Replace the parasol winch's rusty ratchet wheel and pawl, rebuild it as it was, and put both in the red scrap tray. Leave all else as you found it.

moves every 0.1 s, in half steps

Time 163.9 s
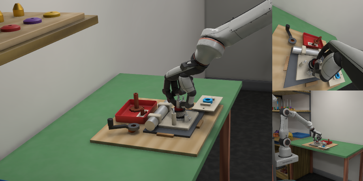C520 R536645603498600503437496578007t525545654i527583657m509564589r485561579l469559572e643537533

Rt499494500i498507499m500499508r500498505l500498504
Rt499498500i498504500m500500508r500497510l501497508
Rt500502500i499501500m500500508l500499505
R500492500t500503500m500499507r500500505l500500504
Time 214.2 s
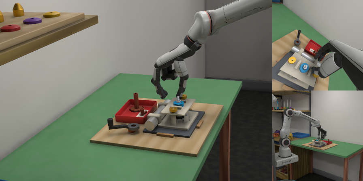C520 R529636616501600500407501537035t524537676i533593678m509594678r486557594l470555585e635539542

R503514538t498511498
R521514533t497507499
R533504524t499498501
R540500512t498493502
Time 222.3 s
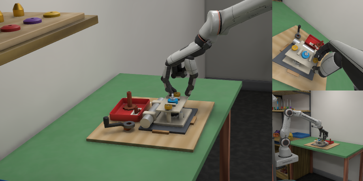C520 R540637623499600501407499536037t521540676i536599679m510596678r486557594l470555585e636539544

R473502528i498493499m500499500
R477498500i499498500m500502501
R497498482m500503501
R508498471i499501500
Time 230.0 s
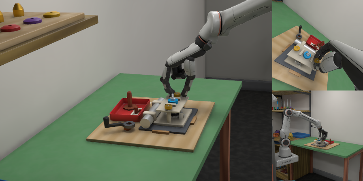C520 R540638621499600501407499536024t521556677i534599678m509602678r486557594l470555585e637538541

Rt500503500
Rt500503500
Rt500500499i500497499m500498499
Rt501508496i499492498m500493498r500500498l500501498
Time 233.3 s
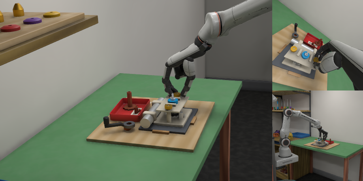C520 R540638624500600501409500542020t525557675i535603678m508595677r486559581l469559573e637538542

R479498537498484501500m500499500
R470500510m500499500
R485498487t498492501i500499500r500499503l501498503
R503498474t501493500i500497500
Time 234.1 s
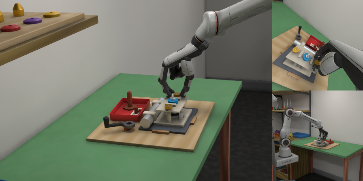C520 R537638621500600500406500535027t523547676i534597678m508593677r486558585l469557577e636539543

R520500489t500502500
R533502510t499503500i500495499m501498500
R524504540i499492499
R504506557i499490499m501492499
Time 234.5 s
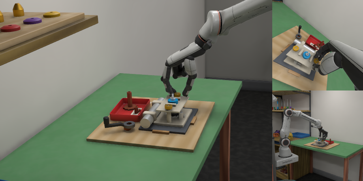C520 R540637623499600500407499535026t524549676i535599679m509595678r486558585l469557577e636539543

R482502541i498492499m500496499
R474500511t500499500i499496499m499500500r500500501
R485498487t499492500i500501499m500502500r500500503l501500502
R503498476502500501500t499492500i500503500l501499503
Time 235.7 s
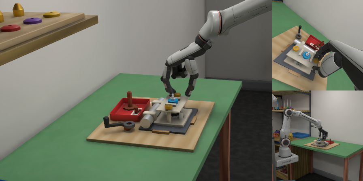C520 R540637623499600500406499535037t522540676i535599679m509596678r486557592l470556583e636539543

R481504542i499492499
R473500515i499495499m499500500
R486498490i499500500m500502500r500500501l500500501
R505498476i500502500
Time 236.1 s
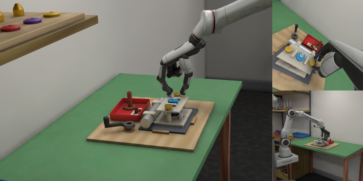C520 R536638628500600500406500535031t522540676i534591678m509593678r486557592l470556584e632540548

R510498467
R504496464
R499498466t500499500i500501500
R505500476
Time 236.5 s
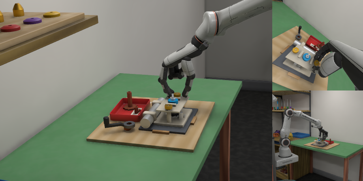C520 R537638621500600500406500535033t522540676i534593678m509594678r486557593l469556584e636539543

R520500487
R532502497i500498500
R520504502m500495499
R507508504i499492499m499491498
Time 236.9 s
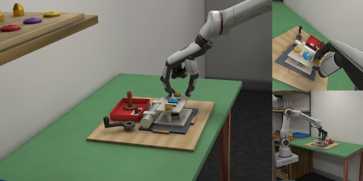C520 R540637620499600501407498536041t522539676i534600679m510602680r486557593l469556584e638538541

R505510504i499491498m499489497
Ri499492498m499489497
Rm500489497
Ri499493499m500488497
R509506498m500488497
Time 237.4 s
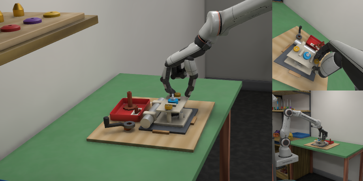C520 R539637621499600501406499535036t521539676i534595678m509598679r486557593l469556584e637538542

Ri499493499m500487497
Rt500502500i499497499m500494498
Rt500503500i500499499m500497498
Ri500499500m500498499
Rt500503501i500499500
Ri499499500m500497499
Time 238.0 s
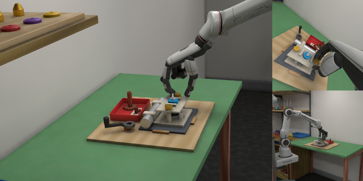C520 R540637621499600500406499535035t522542676i535597679m509600679r486557593l469556584e637538542

Rt500503500
Rt500505500
Rm500497499
Rt499504500
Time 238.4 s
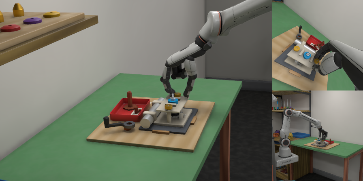C520 R540637621499600500406499535031t522547677i534598679m509601679r486557593l469556584e637538541

Rt499504500m500497499
Rt500504500m500498499
Rt500504500
Rt500504499
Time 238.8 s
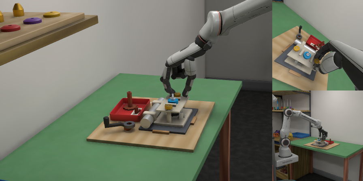C520 R540637621499600500406499535027t521552677i534598679m509601679r486557593l469556584e637538541

Rt500504500
Rt500503500m500498500
Rt500502500m500498499
Rt500503500
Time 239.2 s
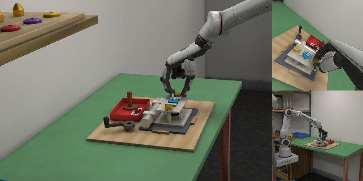C520 R540637621499600500406499535023t522555677i534598679m509602679r486557593l469556584e637538541

Rt500503500
Rt500503500m500499500
Rt500501499i499496499m500497499
Rt501511495i499491498m499493498r500500497l501500498
Rt502520491i498486497m499488496r500500496l501501496
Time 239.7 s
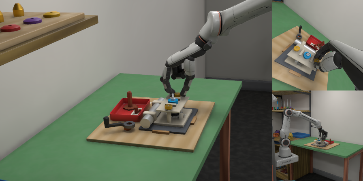C520 R540637621499600500406499535019t522559676i534598678m509601678r486557593l470556584e637538542

R504506499499504498500t503524490i498484496m499486496r500500496
R504506499499520498500i498484496m500486496r500500496l501501496
R506506500501536498500t502522491r500501496l501501497
R506506500501542498500r500501496l501501497
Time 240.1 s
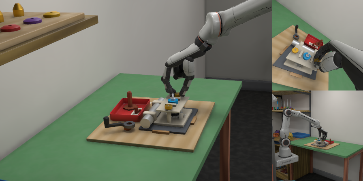C520 R540637620499600500413499548015t522562675i535596678m509600678r486557587l470557579e639538539

R506506502501540498500t502521491r500501496l500501497
R508506502501538496500
R507506504501524496500r500501496l500501497
hold
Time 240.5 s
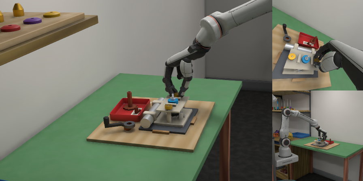C520 R539637620499600500427499568015t522561675i535596678m509600678r486558583l469558575e640538537

Rr500501497l500501497
hold
Rr499502498
hold
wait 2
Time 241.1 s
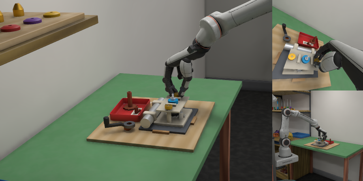C520 R539637620499600501427499568016t523561675i535596678m509600678r486560579l469559572e640538537

Rt500512496i498491498m500492498
Rt500501500i500499500m500499500
Rt500499500i500501500m500501500
Rt500499500i499501500m500502500
Rt499498500i499501500m500502500
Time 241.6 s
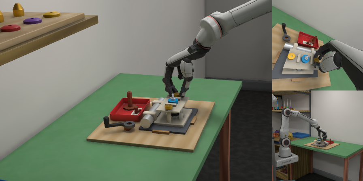C520 R540638620500600501427499568021t523559676i537600679m509602678r486560579l469559572e640538537

Rt499498500i499501500m500502500
Rt499497499i499501499
Rm500500499
R504500501500502500500i499499499m500498500
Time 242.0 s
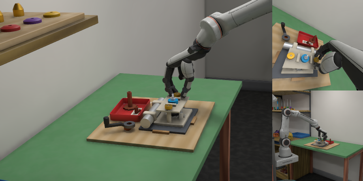C520 R540638621500600500427500569026t522556675i536603678m509603678r486560579l469559572e640538537

Ri499498500m500497500
R499498502500494500500m500496501r501500500l499500500
R495498503500478500500i499497500m500496500
R492498506500466500500m500496500
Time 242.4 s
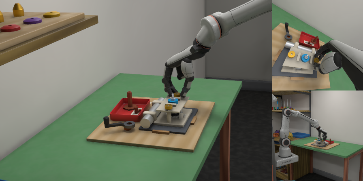C520 R539638621500600501420500560023t522556675i535601678m509598678r487560579l468559572e639538538

R491496508499464502500m500496500
R492496506498464501500t500499501r499500501l501500501
R490498507499464502500i500498500m500497500
R491500508499470502500t500503500i500497500
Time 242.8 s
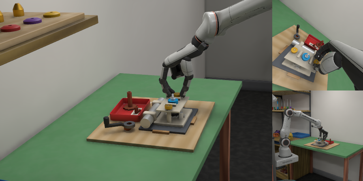C520 R537638622500600500407500537026t523550677i535599678m509594678r486560580l468559573e636539543

R494500505499484502500i500496500
R497502503t500508498i500496500
Rt499510497i500497500
R499502502t499511496
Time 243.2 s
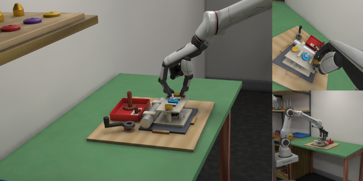C520 R537638623500600500406500533024t524549677i535595678m509593678r486560580l468559573e635539544

Rt499512496
Rt499513496
Rt498513496
Rt498514496
Rt498515495
Rt498516495
Rt498516495
Rt498517495
hold
Rt499518494i500499500
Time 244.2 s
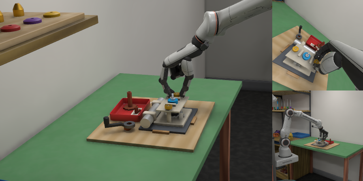C520 R538638623500600500406500533021t523552676i535596678m509594678r486560580l468559573e635539544

hold
Rt499518494i501498500
Rt498502499i499494500r500497514l502496512
Rt498498501i498493500
Rt499498500i498492499
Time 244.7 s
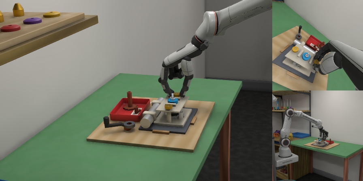C520 R537638623500600500406500533022t522548677i534590678m509594678r486557593l470555584e635539544

Rt499499500i499493500r500500502
Ri500497500
Rt500511497i499496498m499495498r500500498l500500499
Rt501523492i499492496m499490496r500500496l501500496
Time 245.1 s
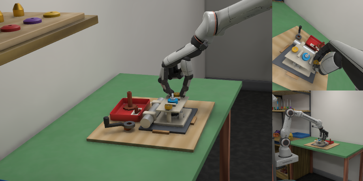C520 R537638623500600500406500533021t522548677i534587678m509592678r486557593l470555585e634539545

Rt503533488i498486495m499486495r500500496
R500500500500508500500r500500496l501501496
R500500500500524500500t502530489m500490496r500500496l501501496
R498500501500538500500r500501496
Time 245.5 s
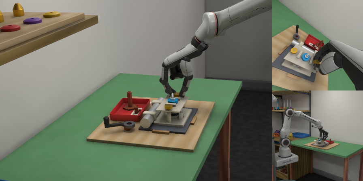C520 R537638623500600499410500544015t521551676i534587678m509589676r486557587l470556578e635539543

R498500501501542498500i497486495r500501496l500501497
R499502502502540499500t505529489r500501496l500501497
R499502504502534501500
R499500504502520501500t509529489m499489496r500501496l500501497
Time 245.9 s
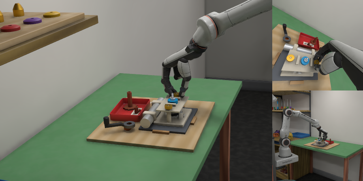C520 R537638622500600499425500566015t516551676i534585677m509589677r486558583l470557575e637538540

hold
Rt511529489r499502498l500501498
hold
Rt512532487i497486495m500487495r499502499l500501499
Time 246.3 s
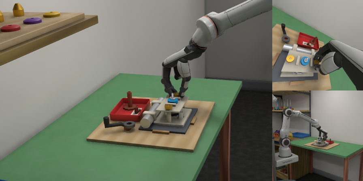C520 R537638622500600500426500567015t517551676i534585677m508589677r486560580l469559573e637538540

R504500501t512534486i496485495m500486494
R507500498t513535485
R507500496t512534486i496484494r500501499
R509500492
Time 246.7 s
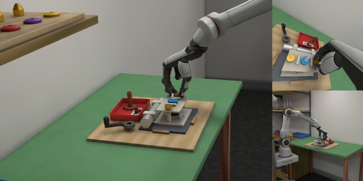C520 R537638622499600500425499567015t518553675i534587678m509591677r486561579l469560572e638538539

R511500491
R512500489t513531487i496480493m499483493
R512500487
R513502485
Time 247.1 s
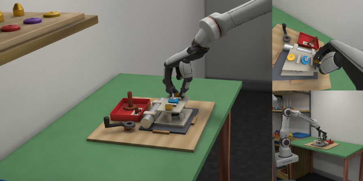C520 R538638621499600501425499567014t520555675i535589678m508592677r486561579l469560572e639538538

R513502485
R513502485
R511502484
R511502483
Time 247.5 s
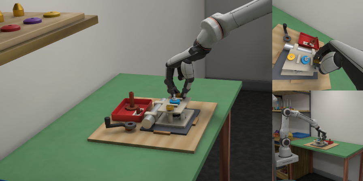C520 R540638619499600501426499567014t521555675i535589678m507592677r486561579l469560572e641538536

R511502483
R513502483t511529487i495478491m500481492
R513502485
R511502484
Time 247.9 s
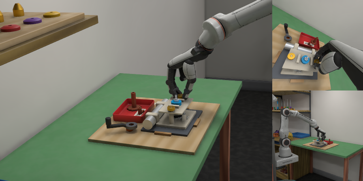C520 R541638617499600501426499567014t522555675i534590678m507591677r486561579l469560572e642537535

R511500484
R510500488
R506500495
R500500500
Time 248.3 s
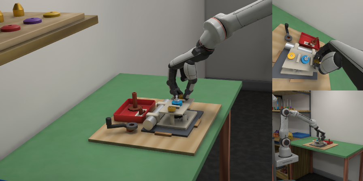C520 R542638616499600501426499567014t523554675i534590678m507590677r486561579l469560572e643537534

R500500500
Rt508530487i496477492m501485493
R502500499
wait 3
Rt506530487
hold
hold
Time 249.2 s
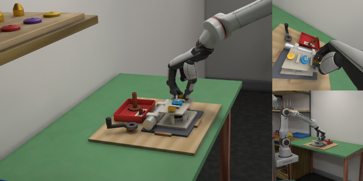C520 R541638616500600500426499567015t523553676i533589678m508589676r486561579l469560572e643537535

R502500499498514499500
R501500496498526499500t506529488i497478493m500485494
R501502496501530498500
R501502498501528498500
